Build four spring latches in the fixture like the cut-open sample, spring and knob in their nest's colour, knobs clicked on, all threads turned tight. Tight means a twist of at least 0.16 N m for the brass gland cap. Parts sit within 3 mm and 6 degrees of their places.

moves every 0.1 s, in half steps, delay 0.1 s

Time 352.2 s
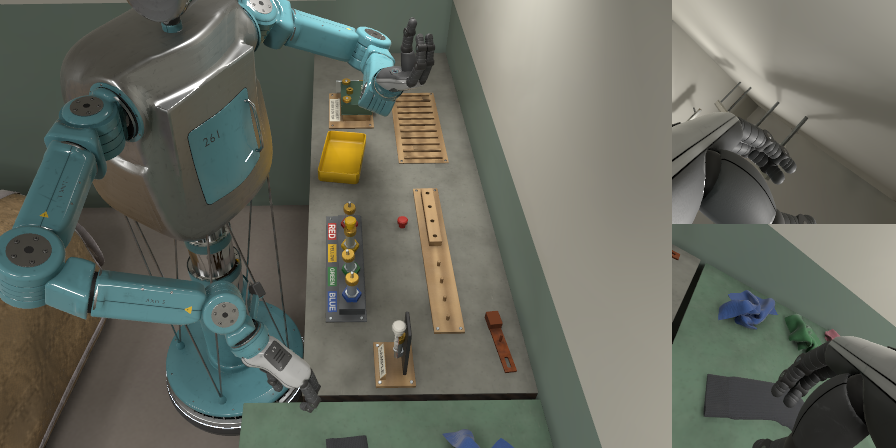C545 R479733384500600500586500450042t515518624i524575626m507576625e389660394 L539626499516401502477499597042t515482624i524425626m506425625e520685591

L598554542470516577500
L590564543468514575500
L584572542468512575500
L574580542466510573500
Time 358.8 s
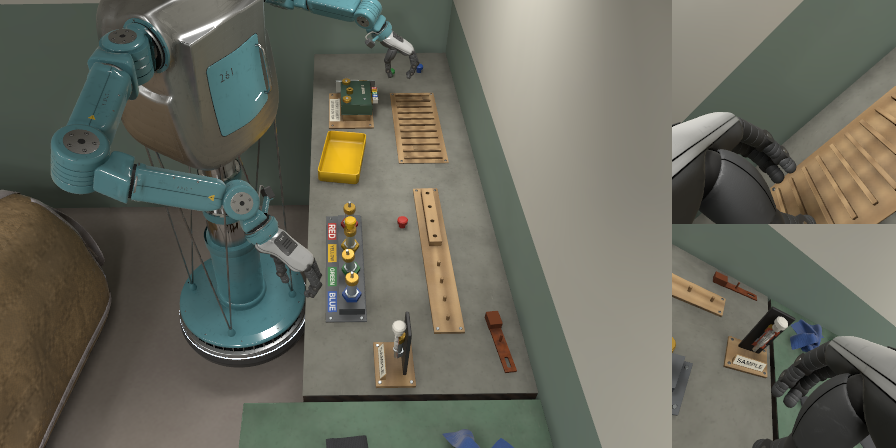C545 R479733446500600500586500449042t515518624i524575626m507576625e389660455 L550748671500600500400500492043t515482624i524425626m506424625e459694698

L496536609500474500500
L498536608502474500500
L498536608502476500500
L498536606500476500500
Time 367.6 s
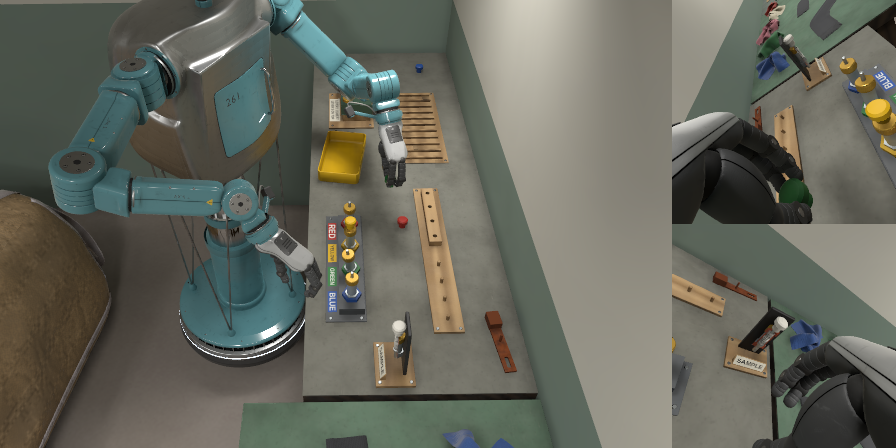C545 R479733446500600500586500449042t515518624i524575626m507576625e386671454 L533739533500600500466500594019t516472624i525439626m507437625e509722619

hold
hold
L491502485
L479502466
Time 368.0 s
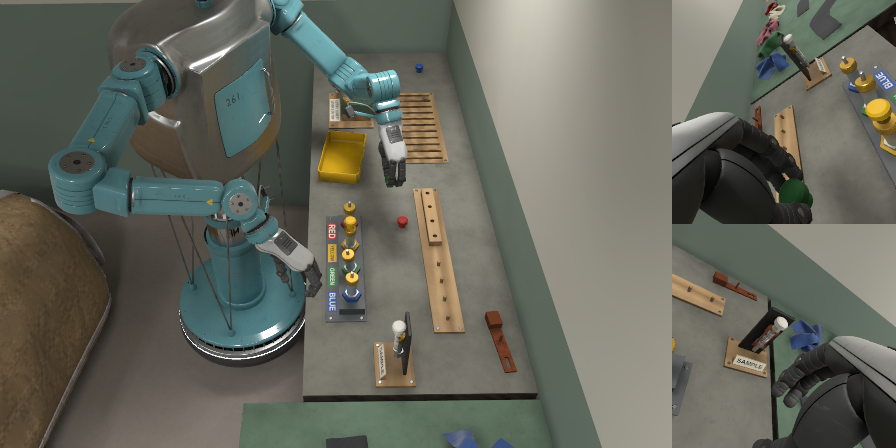C545 R479733446500600500586500449042t515518624i524575626m507576625e386671454 L532739533500600500466500594019t516472624i525439626m507437625e509722619

L465504443e501486462
L458506427500498500500e500482450
L454506419
L449506414500498500500
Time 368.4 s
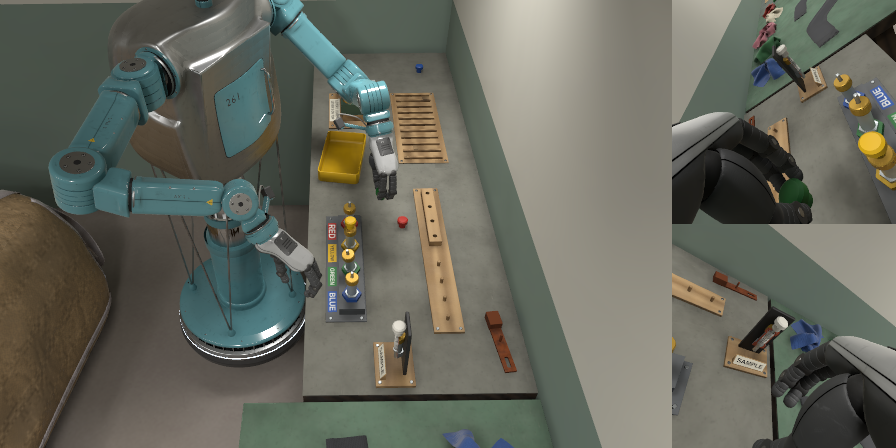C545 R479733446500600500586500449042t515518624i524575626m507576625e386671454 L525740521500600500465500594019t516472624i525439626m507437625e509719611

L447506412
L447510412500498500500e481470431
L449512418e493458440
L456514427498498500500e496456448
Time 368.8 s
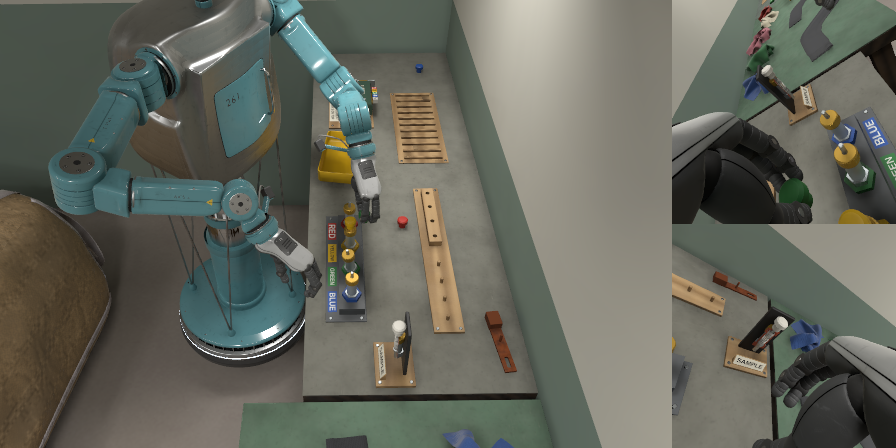C545 R479733446500600500586500449042t515518624i524575626m507576625e386671454 L514742502500600501464499593019t516472624i525439626m507437625e504715596

L468518446498498500500e495466462
L479520466e496476476
L491514485e499488488
hold
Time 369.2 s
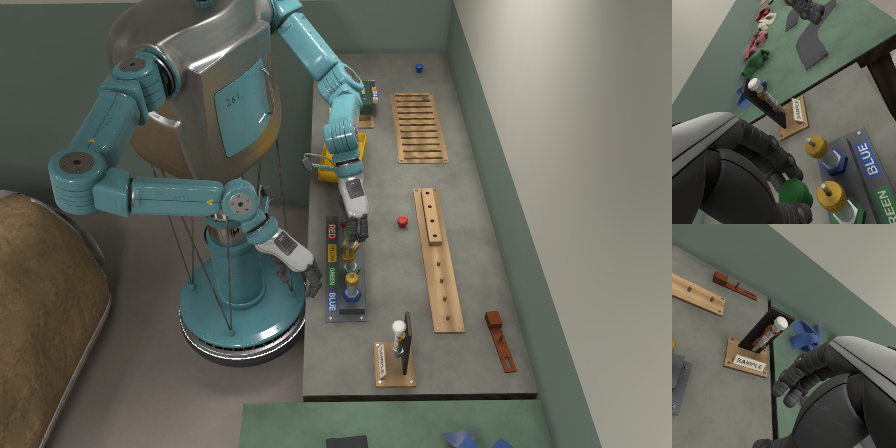C545 R479733446500600500586500449042t515518624i524575626m507576625e386671454 L508745492500600501463499593019t516472624i525439626m507437625e503708587

L500500500i495519492m499513494
hold
hold
hold
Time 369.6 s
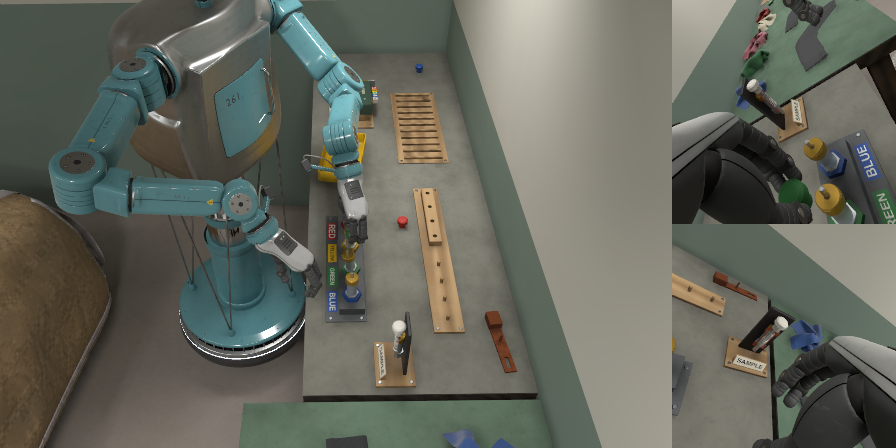C545 R479733446500600500586500449042t515518624i524575626m507576625e386671454 L508745492500600500463500593019t516472624i524438626m507437625e503707587

L498502496502500498500
L493504492506500496500e499486486
L491504491506500494500e501480484
L491504491506500494500e499480484
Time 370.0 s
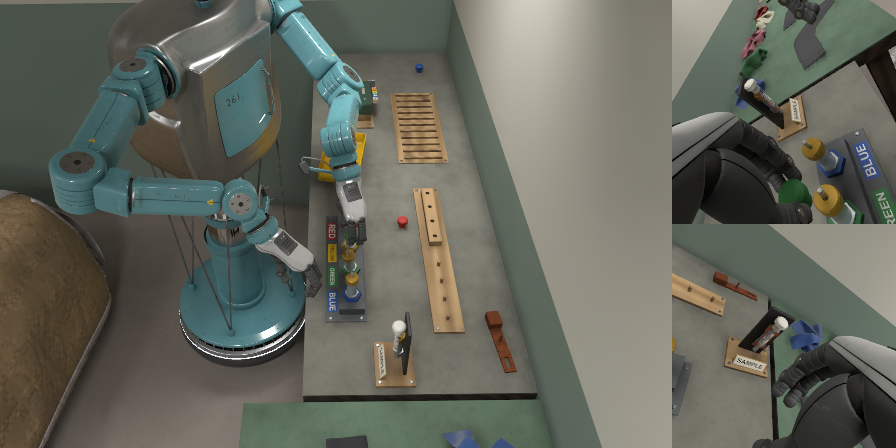C545 R479733446500600500586500449042t515518624i524575626m507576625e386671454 L507746491502600503463498593019t516472624i524438626m507437625e502706585

L491504491506500494500e495480482
L491504493506500496500e495482482
L491504493506500496500e495482482
L491504491506500494500e493482483
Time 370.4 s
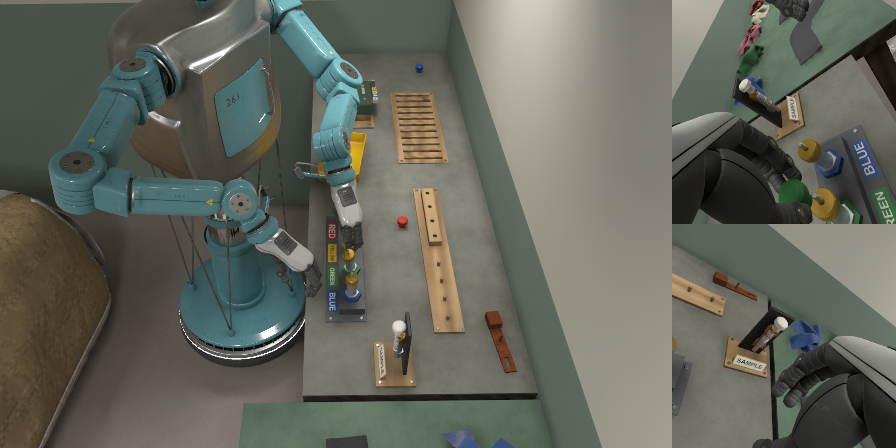C545 R479733446500600500586500449042t515518624i524575626m507576625e386671454 L506747490506600507463496593019t516472624i524438626m507437625e502702582

L493504491506500494500e490482481
L493504492506500496500e491484483
L494508494504500498500e493488489
L498510498502500498500e499490492
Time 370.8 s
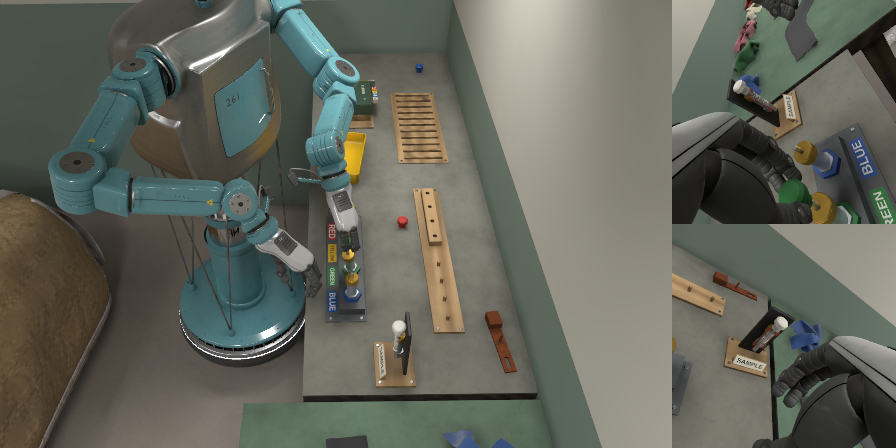C545 R479733446500600500586500449042t515518624i524575626m507576625e386671454 L504748488510599511462494592019t516472624i524438626m507437625e500698578

L500510498e502494498
L500512500e502496500
L502512502e502496500
L502510502e504494500
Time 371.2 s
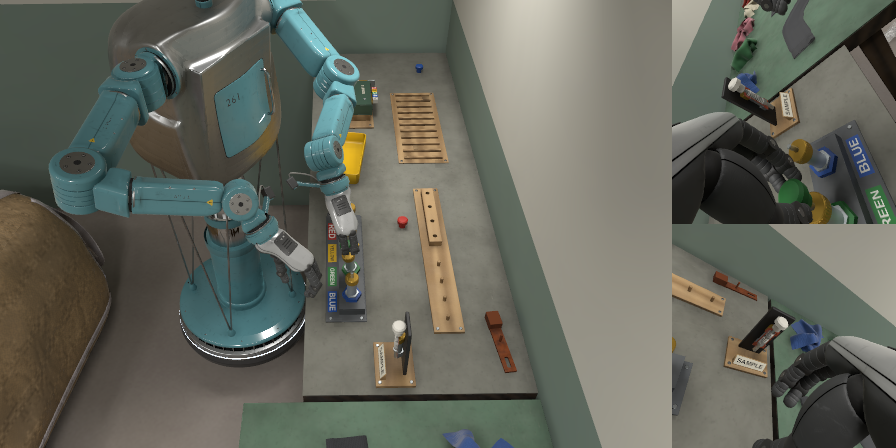C545 R479733446500600500586500449042t515518624i524575626m507576625e386671454 L504750488510599511462494592019t516472624i524438626m507437625e500697578

L502510502e504494500
L502510502t504469487i497519492m499512495e504496500
L500508500e502498500
hold
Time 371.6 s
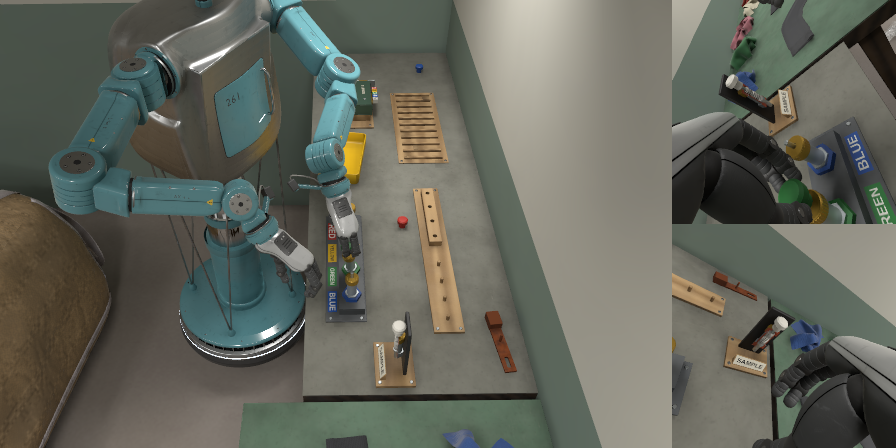C545 R479733446500600500586500449042t515518624i524575626m507576625e386671454 L505752488510599511462494592019t516472624i524439626m506437625e500696578

hold
L500500500
hold
L502500502
L504500504496500504500
L507500508492500507500
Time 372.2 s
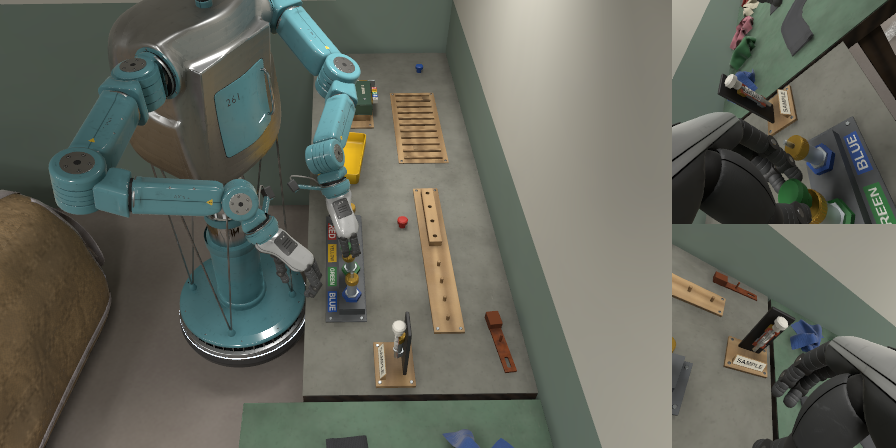C545 R479733446500600500586500449042t515518624i524575626m507576625e386671454 L505753488510599511462494592019t515472624i525439626m506437625e501696578

L507500508492500507500
L507502508492500507500e519498517
L507502508492500507500e521492516
L507502508492500507500e519496517
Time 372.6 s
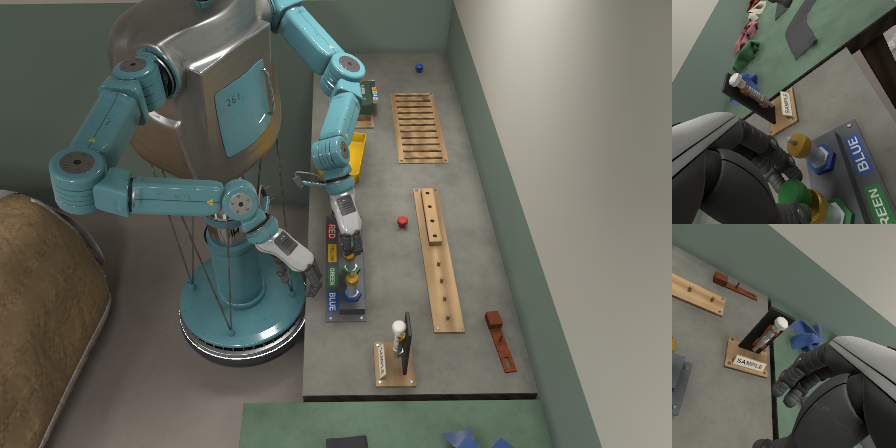C545 R479733446500600500586500449042t515518624i524575626m507576625e386671454 L506753490506600506463497593019t515472624i525439626m506437625e504697581

L507502508493500509500
L507502508495500508500
L506502506494500506500
L504502504494500504500
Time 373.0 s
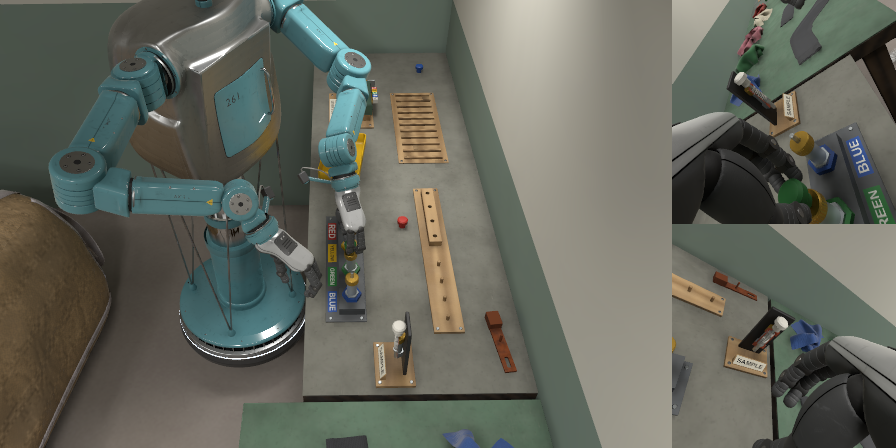C545 R479733446500600500586500449042t515518624i524575626m507576625e386671454 L507753491500600501463499593019t515472624i525439626m506437625e508697585

hold
L502502502
hold
hold
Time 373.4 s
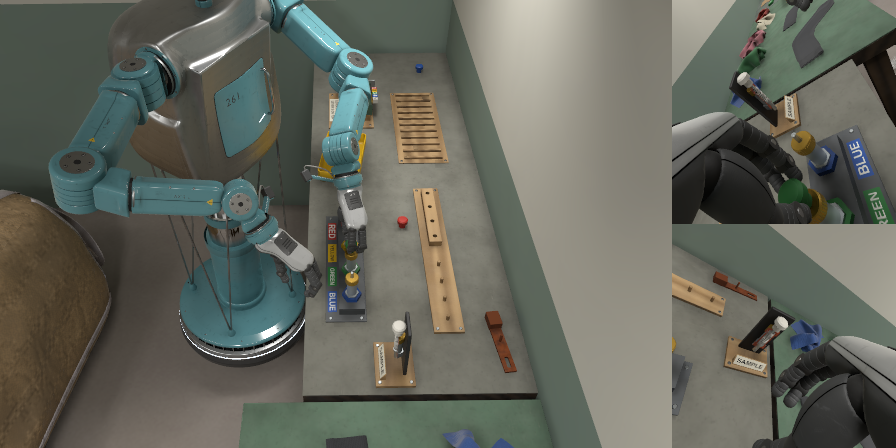C545 R479733446500600500586500449042t515518624i524575626m507576625e386671454 L507753491498600498463501593019t515472624i525439626m506437625e509698587

L500506500
L500512500
L500518500
L500522502
L502524502
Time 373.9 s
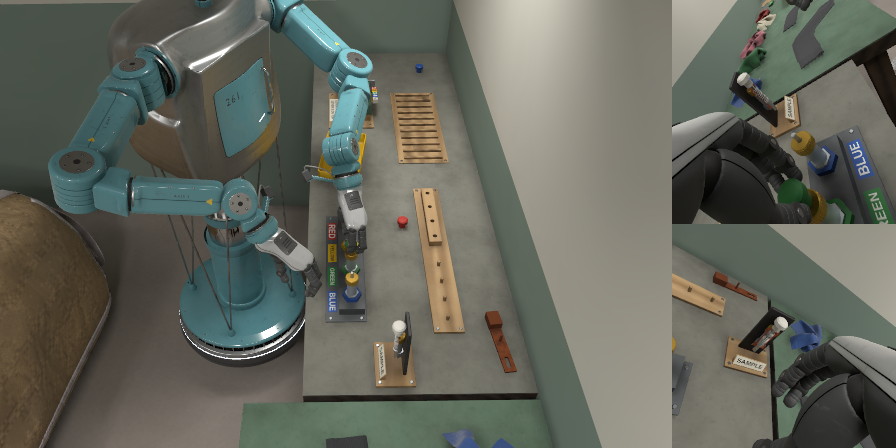C545 R479733446500600500586500449042t515518624i524575626m507576625e386671454 L507753491498600498463502593019t515472624i525439625m506437625e509698587

L502526502t503469488i496516494m500513494
hold
L502526504
hold
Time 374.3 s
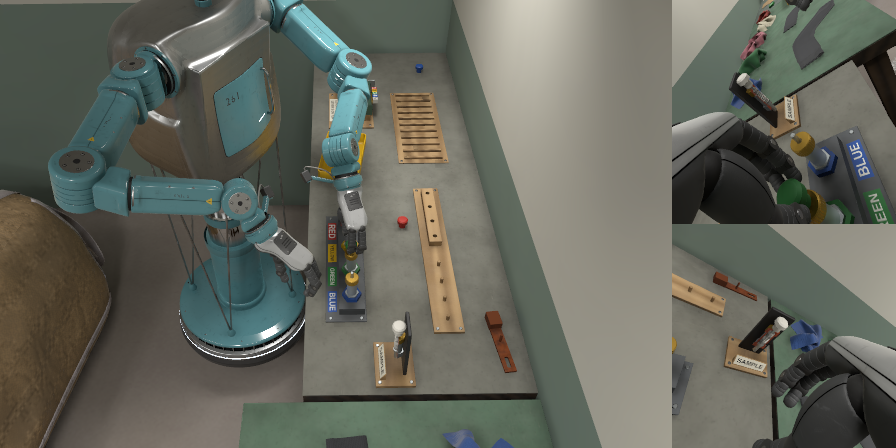C545 R479733446500600500586500449042t515518624i524575626m507576625e386671454 L507753491498600497463502593019t514472624i524439625m506437624e508698587

L502526504
hold
hold
L502520504t506461482i497521491m499517492
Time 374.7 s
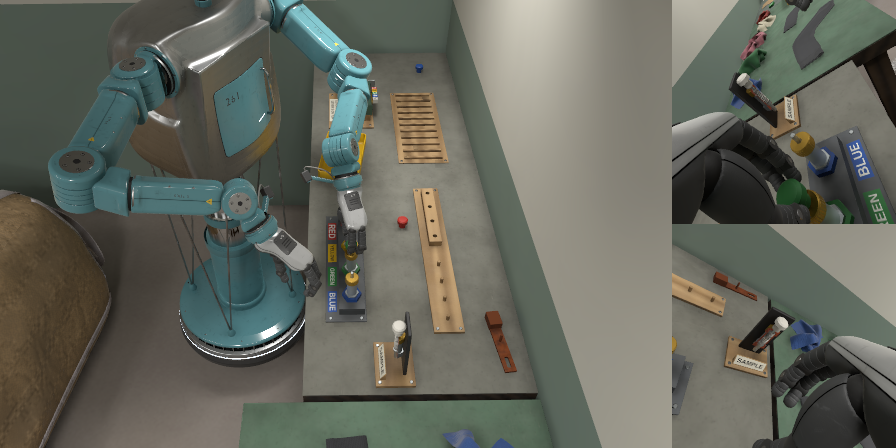C545 R479733446500600500586500449042t515518624i524575626m507576625e386671454 L507753491498600497463502593019t514472624i523439625m507437624e509698587

L502514504t506459480m499518491
L502520504t506458480i496522491
L500528502m498519491
L500532504
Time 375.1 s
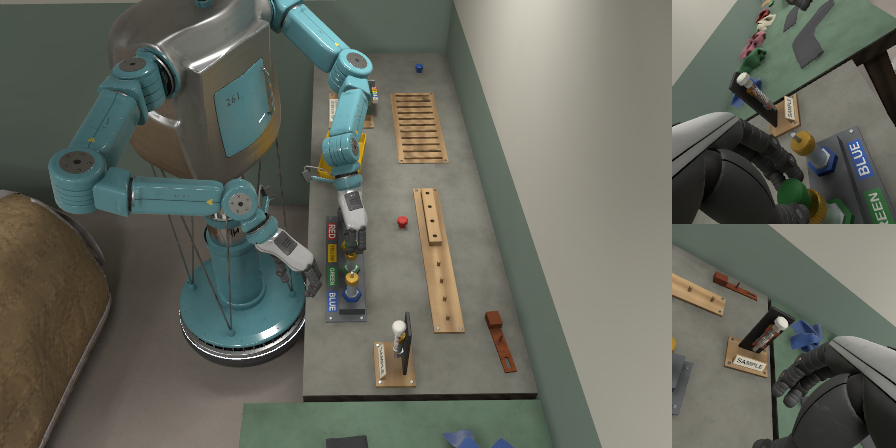C545 R479733446500600500586500449042t515518624i524575626m507576625e386671454 L507753491498600498463502593018t514471624i526440625m508437624e509698587

L502534504
hold
hold
hold
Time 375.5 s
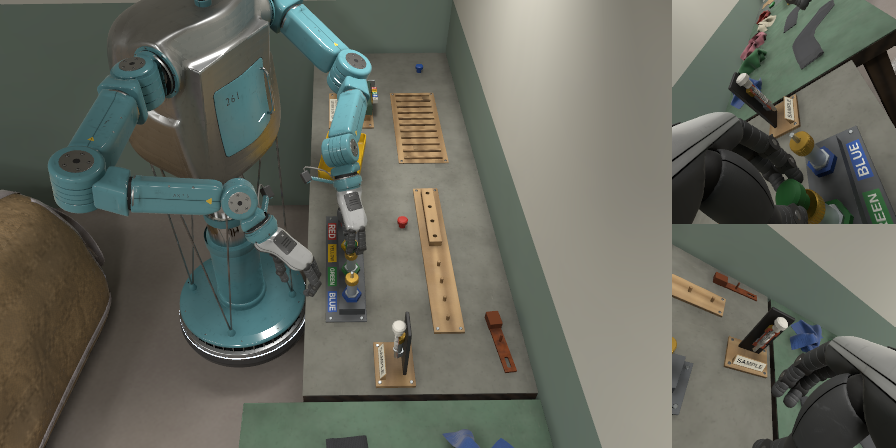C545 R479733446500600500586500449042t515518624i524575626m507576625e386671454 L507754491498600497463502593018t512471624i525441625m506437624e508699587

L502522504
L502512504
L504502504
L502492502
L502490502
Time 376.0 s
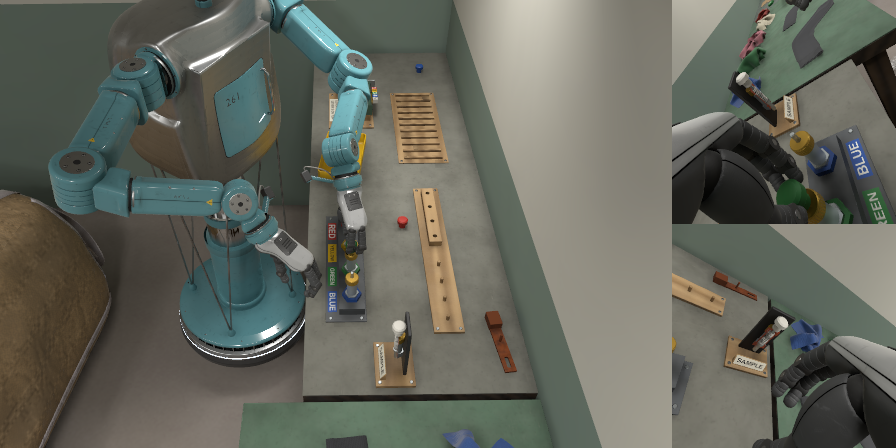C545 R479733446500600500586500449042t515518624i524575626m507576625e386671454 L507753491498600498463501593018t512471624i525440625m506437624e509699587

L500490500
hold
hold
hold
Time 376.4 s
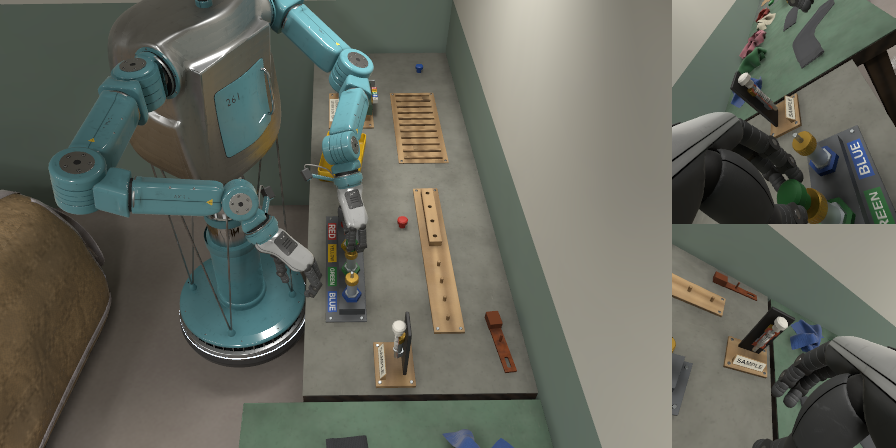C545 R479733446500600500586500449042t515518624i524575626m507576625e386671454 L507752492498600498463501593018t512471624i525440625m506436625e509698587

Rt500499500 L500502500500498500500t506468487i496516493m499516493
L500506500500496500500t502489497i498506498m500506498
Lt500501500i500499500m500499500
R502502504 Lt500501500i500499500m500499500
R511504517500498500500 Lt500501500i500498500m500498500
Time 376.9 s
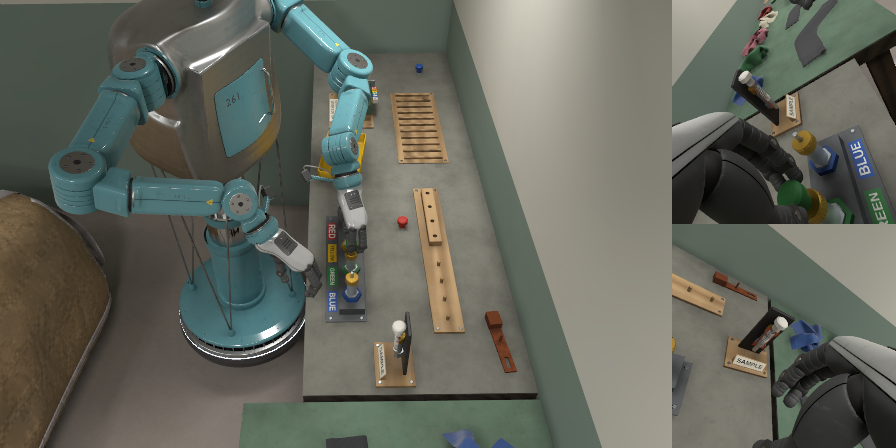C545 R479733446500600500586500449043t515518624i524575626m507576625e386671454 L507753491498600498461501592021t512473624i525439626m507436625e509698587

R525508534500494500500 L500498500t500501500i500498500m500498500
R541514557500490500500 L500478500t501504500i500493500m500494500e508484499
R552518574500488500500 L502456504t502509500i499487500m500489500e520466502
R559520584500486500500 L514438521500496502500t503507500i499490500m500492500e533460517
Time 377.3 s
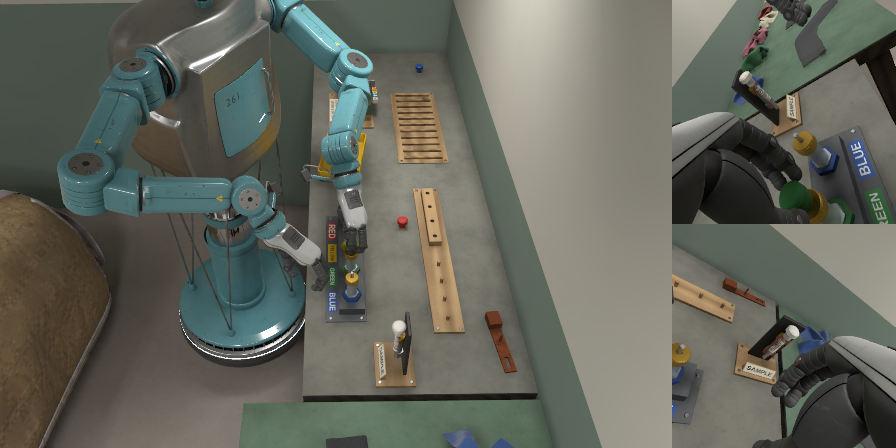C545 R484735452500600500588500453043t515518624i524575626m507576625e391671453 L507751491498600498461501592026t512475624i525435626m507432625e509697587

R561522587500486500500 L523432540500492502500t502504500m500497500
R563522587500484500500 L537442565502488500500t501500500
R563520587500484500500e585510515 L547460585502486500500t501499500i499500500
R563520587500486500500 L554478596502484500500
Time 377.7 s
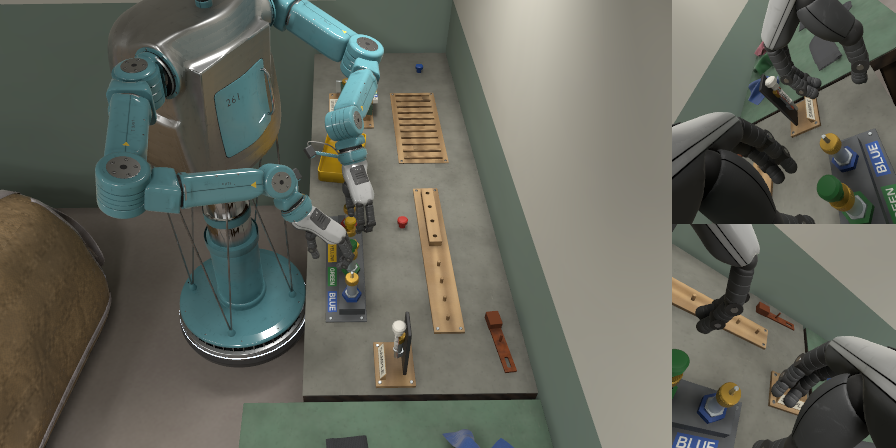C545 R496739470500600500593500462043t515518624i524575626m507576625e407674454 L512738499498600498457501590041t514481624i524426626m507425625e517691594

R563520587500486498500 L556492600502484500500
R561522587500486500500 L556500600502484500500e533498594
R561522587500484500500 L556502598500484500500e527494594
R563520589500484498500 L556504598502484500500
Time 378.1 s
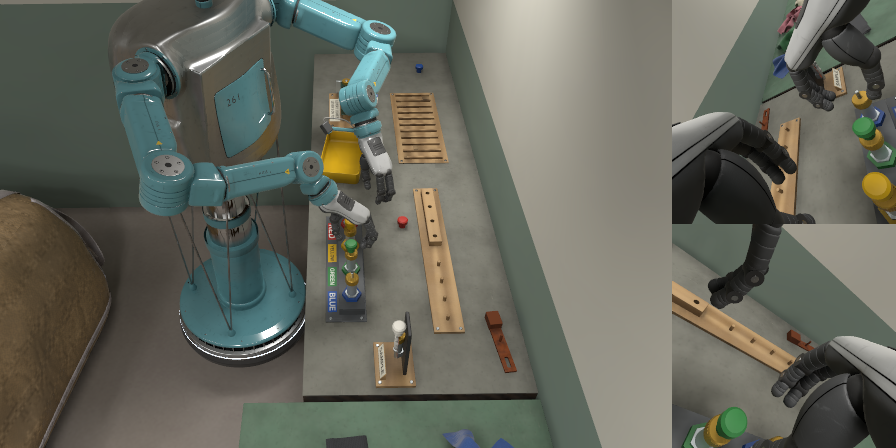C545 R509744488499600500596501472043t515518624i524575626m507576625e424677459 L523735519499600499447501584040t515481624i524426626m507425625e526690613

R563520589500486498500e576516548 L556506598502484500500
R561522587502486500500e574514554 L556504598502482500500
R561522585500486500500e571516559 L556504600502482500500
R561524587500486500500e567520565 L556504600502484500500
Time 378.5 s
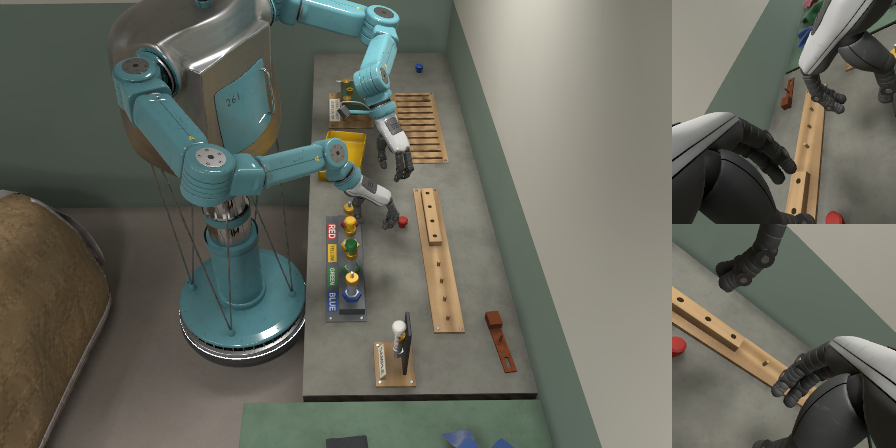C545 R523748506499600500598501482043t515518624i524575626m507576625e441681469 L535736540499600499437501577040t515481624i524426626m507425625e529689632

R561528587500486498500e562524569 L556504598502484502500
R559536584500486498500e558524576 L556502598500484500500
R554546578500486500500 L556504598500484500500
R547560566500488500500 L554504598502484500500
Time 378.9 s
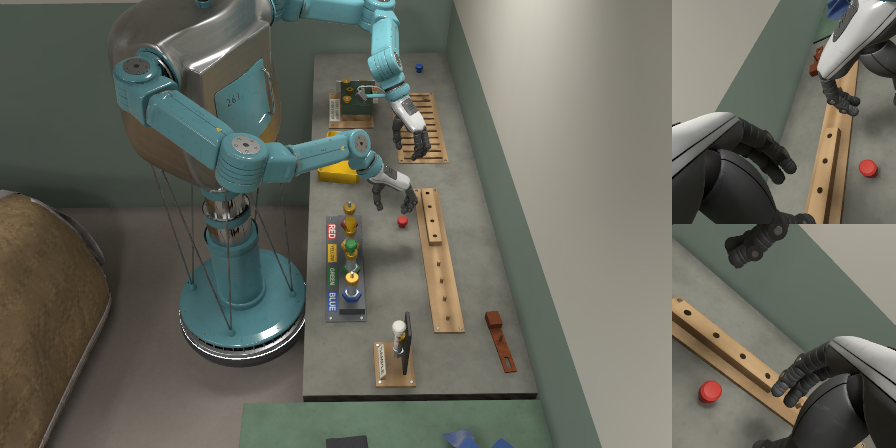C545 R537755526499600500600501494043t515518624i524575626m507576625e457687488 L548737563499600499427500568040t515481624i524426626m507425625e526686656

R538568553500490498500 L556504598502482500500
R522564530 L556504598500482500500
R509548513500498498500 L556506598500484500500
R502528502 L554510594502484500500
